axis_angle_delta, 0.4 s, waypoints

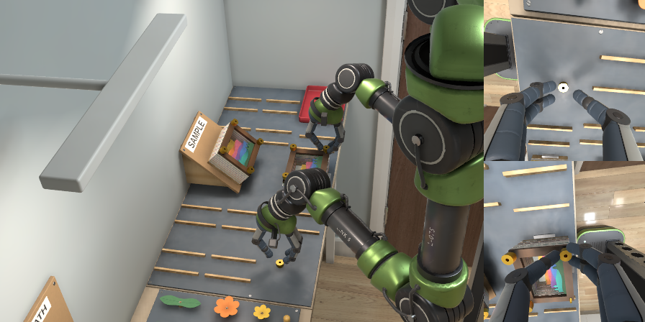R 332 -363 82, 0 0 -100, -100 -1 0, 10, tips 0 -14 145, 12 12 147, -12 13 147. L 390 14 49, 0 0 -100, 100 1 0, 26, tips 0 22 145, 12 -21 147, -12 -21 147. Base. Camera 158 946 1128, 24 -74 -63, -97 -24 -8

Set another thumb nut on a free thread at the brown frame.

right position: 0.1 0.0 -0.4; rotation: -0.55 -0.83 0.02 0.1; gripper: 0.0; thumb: 0.0 0.3 -0.1; index: 0.0 -0.3 -0.2; middle: 0.0 -0.3 -0.1
left position: 0.0 0.0 0.0; gripper: 2.5; thumb: 0.0 0.0 0.0; index: 0.0 0.0 0.0; middle: 0.0 0.0 0.0
base: 0.0 0.0 0.0
